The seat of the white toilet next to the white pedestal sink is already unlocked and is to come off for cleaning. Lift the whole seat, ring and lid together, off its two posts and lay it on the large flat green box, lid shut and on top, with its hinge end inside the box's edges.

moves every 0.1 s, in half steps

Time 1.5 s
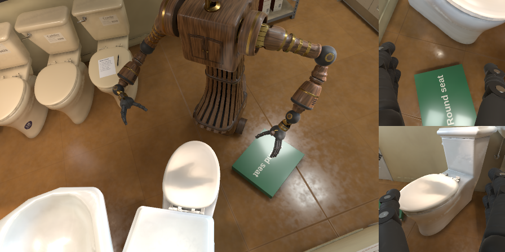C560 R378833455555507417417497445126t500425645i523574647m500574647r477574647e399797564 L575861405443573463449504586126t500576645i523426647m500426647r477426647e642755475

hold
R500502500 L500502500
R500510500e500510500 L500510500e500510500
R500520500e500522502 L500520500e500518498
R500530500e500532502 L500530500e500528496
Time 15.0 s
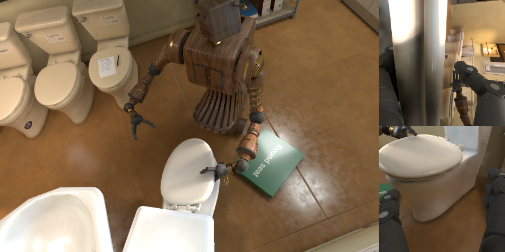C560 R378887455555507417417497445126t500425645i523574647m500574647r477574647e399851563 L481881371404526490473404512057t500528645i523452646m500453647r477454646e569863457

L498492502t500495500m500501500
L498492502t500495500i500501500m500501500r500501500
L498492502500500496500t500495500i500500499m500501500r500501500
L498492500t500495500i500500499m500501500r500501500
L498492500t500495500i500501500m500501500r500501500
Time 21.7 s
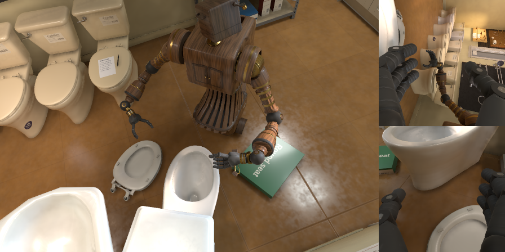C560 R374897460556540427425488435112t500434645i523564647m500564647r477564647e395847565 L500839377403521509480402505073t500545645i523456647m500455647r477456647e592851446

R488528517521490527500t500513502i500493501m500493501r500493501 L597524501505512509500
R488530519519490526500t500502500i500499500m500499500r500499500 L597522501505510509500
R488528519519490526500t500508501i500496501m500496501r500496501 L594518503505508509500
R488528519519490526500t500496498i500502499m500502499r500502499 L586516504503506510500
R488528519519490526500i500502499m500502499r500502499 L574516504501506508500
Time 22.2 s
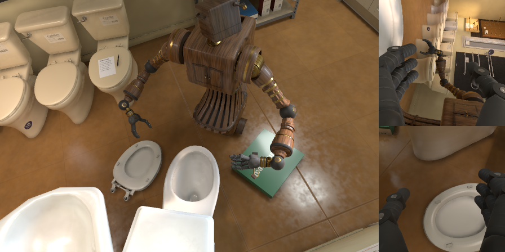C560 R371905465549564441434484427102t500440646i523560647m500560647r477560647e393846565 L524844378402512516488401502075t500547645i523455647m500455647r477455647e610840448

R490530519521492527500 L560512505501504506500
R490530521521492527500 L540506503502502504500
R490530521519490526500 L518504502
R490530521521492527500t500499500
R489530523521494525500
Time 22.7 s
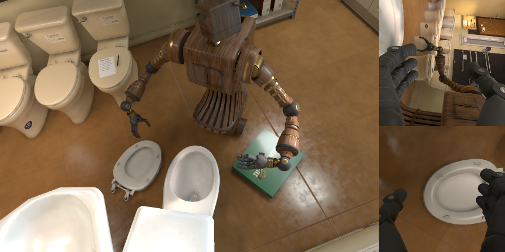C560 R367915472533586461445484418109t500436645i523563646m500563646r477563646e395847565 L533846378402509518491400502075t500547645i523455647m500455647r477455647e615837450

R489530525521494525500 L498498500
R489532525523494525500
R489532523523496525500
R489530525523498525500
R491528525523500525500
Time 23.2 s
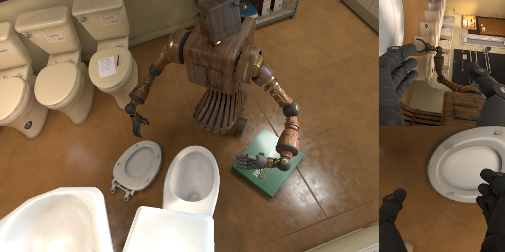C560 R364925480512598483452490413110t500435645i523563646m500563646r477563646e400852562 L533846378402509518491400502075t500547645i523455647m500455647r477455647e615837449

R491526523520502522500
R492524519516502518500
R494520515514502516500
R497512512511502511500
hold
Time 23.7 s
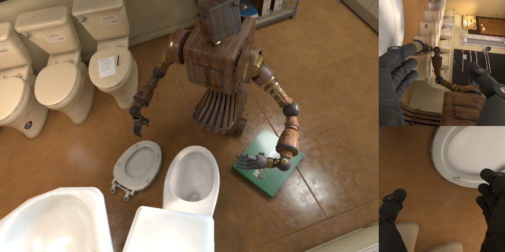C560 R362930484498600495451495413110t500435645i523563646m500563646r477563646e405857560 L533846378402509519491400502075t500547645i523455647m500455647r477455647e615837449

hold
hold
R500502500 L500502500
R500508500e500510500 L500508500e500510502
R500518500e500520500 L500518500e502520500
R500528500e500530500 L500528500e502530500
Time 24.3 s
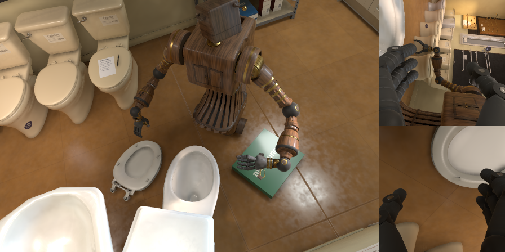C560 R362932484498600495451495413110t500435645i523563646m500563646r477563646e406859560 L533849378402509518491400502075t500547645i523455647m500455647r477455647e615839450

R500536500e500538500 L500536500e500538502
R500546500e502542498 L500546502e498544502
R500550500e504544496 L500550500e496546502
R500546500e502542496 L500546500e496544502
R500542500e502540498 L500540500e500540500
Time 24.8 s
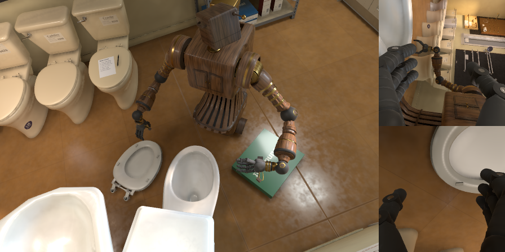C560 R362945484498600496451495413110t500435645i523563646m500563646r477563646e406870559 L533861378402509519491400502075t500547645i523455647m500455647r477455647e614851450

R500536500e500538500 L502536500e502538500
R500536500e500540500 L502538500e502538500
R500540500e500540500 L500540500e500540500
R500538500e500540500 L500538500e500540500
R500538500e500540500 L500538500e500540500
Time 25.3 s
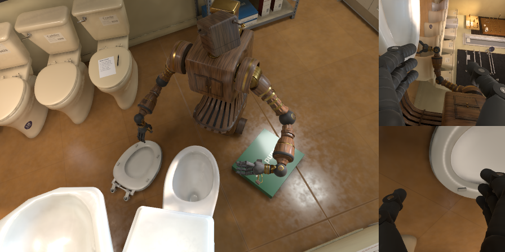C560 R362956484498600495451495413110t500435645i523563646m500563646r477563646e406881559 L533872378402509519491400502075t500547645i523455647m500455647r477455647e614862450

R500536500e500540502 L500536500e500540500
R500538500e500540500 L500538500e500540500
R500540500e500540500 L500540500e500540500
R500542500e502540500 L500540500e500542502
R500540500e500540500 L500540500e500540500
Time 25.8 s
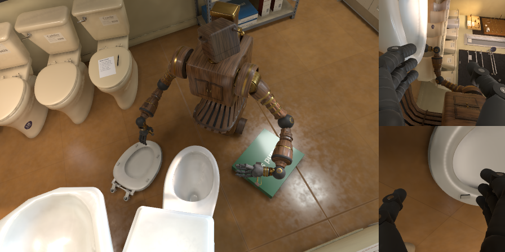C560 R362967484498600495451495413110t500435645i523563646m500563646r477563646e406893559 L533884378402509518491400502075t500547645i523455647m500455647r477455647e614873450

R500536500e500540502 L500538500e500540500
R500538500e500540502 L500538500e500540500
R500542502e500540500 L500540500e500540500
R502540500e502540500 L500540500e500540502
R502536500e500540500 L500538500e500540500
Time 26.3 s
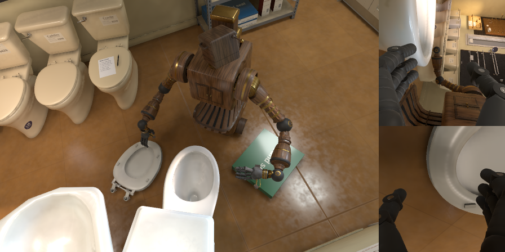C560 R362978484498600495451495413110t500435645i523563646m500563646r477563646e406904559 L533894378402509518491400502075t500547645i523455647m500455647r477455647e614885450

R500534500e498538502 L500534500e502538500
R498528500e496536504 L500526500e506534501
R500518500e496526504 L500516502e506524501
L500508502
L500502500500500502500
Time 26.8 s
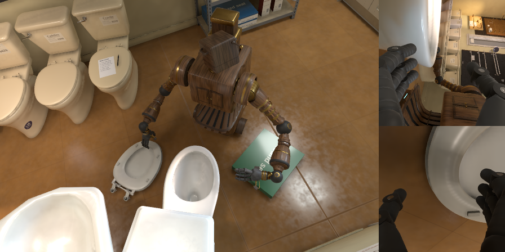C560 R362985484498600495451495413110t500435645i523563646m500563646r477563646e406912560 L533901378402509519491400502075t500547645i523455647m500455647r477455647e615892450

hold
R500502500
hold
R500502500
R500516500
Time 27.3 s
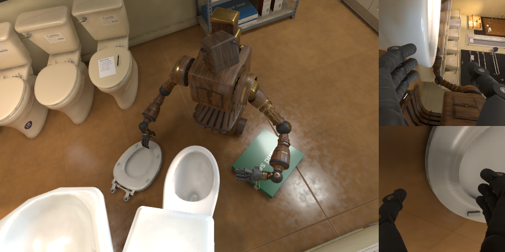C560 R362985484498600495451495413110t500435645i523563646m500563646r477563646e406912560 L533901378402508518492400502075t500547645i523455647m500455647r477455647e614892450

R500534500
R500544500
R500544500
R500542500
R502536500
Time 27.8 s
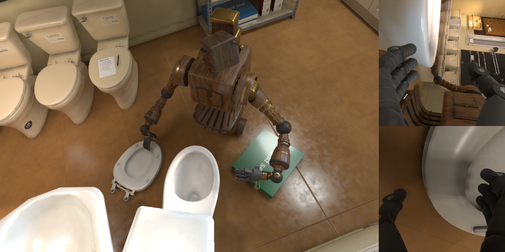C560 R362997484498600496451495413110t500435645i523563646m500563646r477563646e409915555 L533901378402509518492400502075t500547645i523455647m500455647r477455647e614892450

R502530502
R502524502
R503516506
R505510511
R508506515
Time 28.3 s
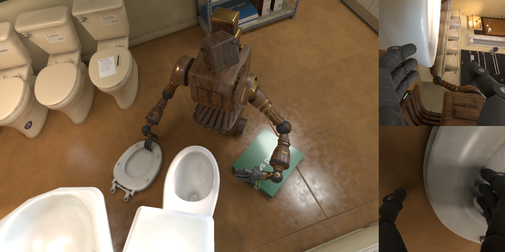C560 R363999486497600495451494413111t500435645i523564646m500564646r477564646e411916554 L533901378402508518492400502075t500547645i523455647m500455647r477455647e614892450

R512504519
R515504524
R519502528502502498500i500497501m500498501r500495502
R526502533502504498500i500495502r500492502
R530502534i500494502r500490503
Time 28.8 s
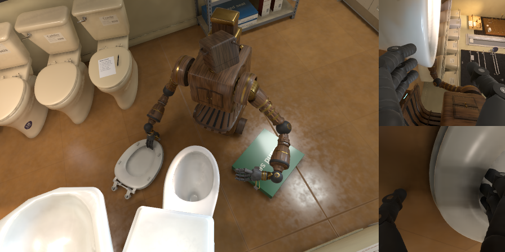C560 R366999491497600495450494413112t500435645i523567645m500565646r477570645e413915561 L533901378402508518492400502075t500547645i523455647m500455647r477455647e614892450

R536502538502504500500i500493502m500497501r500489503
R539504545i500492502m500497501r500488503
R541504547502504498500i500492502m500497501r500487503
R541504545502504498500i500492502r500487503
R541504545502504498500i500492501r500486502
